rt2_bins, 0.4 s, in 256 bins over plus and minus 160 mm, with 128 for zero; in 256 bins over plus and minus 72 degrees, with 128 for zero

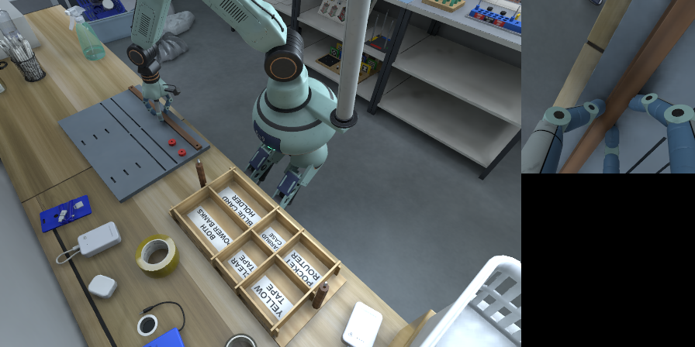R 273 -331 32, 0 0 -100, 100 3 0, 35, tips 0 -12 147, 25 21 147, -25 21 147. Base. Camera 604 620 810, -41 -47 -78, -75 66 0

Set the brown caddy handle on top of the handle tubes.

0 128 128 135 128 128 128 221 128 123 129 124 125 127 132 124 126 128 128 128
